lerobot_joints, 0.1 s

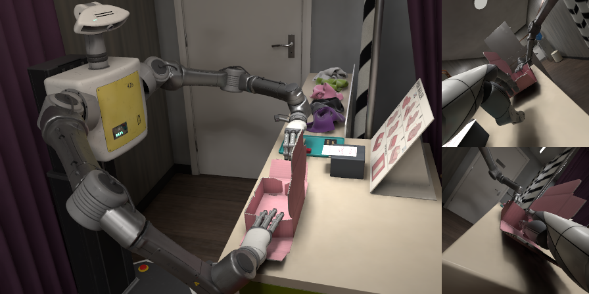R joints 66 52 -107 65 16 61 48, 655 -171 828, 1 58 -81, 0 81 58, 39, tips 30 104 101, 28 154 105, 5 166 110, -19 157 104. L joints 38 67 -38 94 139 -55 -74, 607 257 907, 9 -53 -84, -15 83 -54, 46, tips 13 -20 134, 25 -82 136, 6 -82 135, -11 -83 132. Torso joints 693. Base. Camera 995 -1055 1581, -41 81 -41, 91 42 -7
{"right_j1.pos": 65.7, "right_j2.pos": 51.5, "right_j3.pos": -106.6, "right_j4.pos": 65.1, "right_j5.pos": 15.9, "right_j6.pos": 60.7, "right_j7.pos": 47.8, "right_grip.pos": 38, "right_thumb_x.pos": 30.4, "right_thumb_y.pos": 104.4, "right_thumb_z.pos": 101.4, "right_index_x.pos": 28.5, "right_index_y.pos": 154.1, "right_index_z.pos": 105.1, "right_middle_x.pos": 5.0, "right_middle_y.pos": 165.7, "right_middle_z.pos": 109.8, "right_ring_x.pos": -19.0, "right_ring_y.pos": 157.4, "right_ring_z.pos": 104.3, "left_j1.pos": 38.1, "left_j2.pos": 66.7, "left_j3.pos": -37.8, "left_j4.pos": 93.7, "left_j5.pos": 138.8, "left_j6.pos": -54.8, "left_j7.pos": -73.6, "left_grip.pos": 44, "left_thumb_x.pos": 13.5, "left_thumb_y.pos": -19.5, "left_thumb_z.pos": 134.2, "left_index_x.pos": 24.7, "left_index_y.pos": -81.6, "left_index_z.pos": 135.6, "left_middle_x.pos": 6.2, "left_middle_y.pos": -82.1, "left_middle_z.pos": 135.4, "left_ring_x.pos": -11.2, "left_ring_y.pos": -82.6, "left_ring_z.pos": 131.5, "t1.pos": 692.7, "forward.pos": 0.0, "left.pos": 0.0, "turn_left.pos": 0.0}

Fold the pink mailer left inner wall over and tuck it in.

{"right_j1.pos": 66.2, "right_j2.pos": 50.8, "right_j3.pos": -108.2, "right_j4.pos": 64.6, "right_j5.pos": 14.7, "right_j6.pos": 59.6, "right_j7.pos": 49.0, "right_grip.pos": 35, "right_thumb_x.pos": 30.4, "right_thumb_y.pos": 104.3, "right_thumb_z.pos": 101.7, "right_index_x.pos": 34.2, "right_index_y.pos": 147.9, "right_index_z.pos": 110.5, "right_middle_x.pos": 5.0, "right_middle_y.pos": 165.6, "right_middle_z.pos": 110.2, "right_ring_x.pos": -22.0, "right_ring_y.pos": 140.5, "right_ring_z.pos": 120.2, "left_j1.pos": 37.9, "left_j2.pos": 66.0, "left_j3.pos": -37.8, "left_j4.pos": 93.4, "left_j5.pos": 138.5, "left_j6.pos": -54.5, "left_j7.pos": -74.0, "left_grip.pos": 45, "left_thumb_x.pos": 13.3, "left_thumb_y.pos": -19.4, "left_thumb_z.pos": 134.1, "left_index_x.pos": 24.7, "left_index_y.pos": -80.8, "left_index_z.pos": 135.6, "left_middle_x.pos": 6.2, "left_middle_y.pos": -82.0, "left_middle_z.pos": 135.5, "left_ring_x.pos": -11.2, "left_ring_y.pos": -82.4, "left_ring_z.pos": 131.5, "t1.pos": 691.8, "forward.pos": 0.0, "left.pos": 0.0, "turn_left.pos": 0.0}
